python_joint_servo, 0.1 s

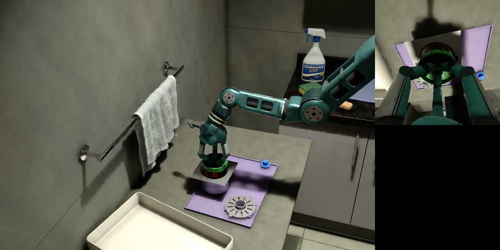R joints -11 29 67 29 -68 132, 573 147 125, -1 0 -100, -57 -82 1, 15, tips 0 -15 152, 14 8 152, -15 9 152. Torso joints 813. Camera -1 1139 1051, 47 -69 -56, -85 -52 -7
arm.servo_j([-0.195, 0.514, 1.169, 0.499, -1.195, 2.307])
arm.gripper.move(0.015)
arm.move_thumb(0.000, -0.015, 0.152)
arm.move_index(0.014, 0.008, 0.152)
arm.move_middle(-0.015, 0.009, 0.152)
torso.move(0.813)

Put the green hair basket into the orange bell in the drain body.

arm.servo_j([-0.196, 0.517, 1.124, 0.510, -1.150, 2.283])
arm.gripper.move(0.000)
arm.move_thumb(0.000, -0.001, 0.144)
arm.move_index(-0.006, -0.002, 0.141)
arm.move_middle(0.007, -0.003, 0.140)
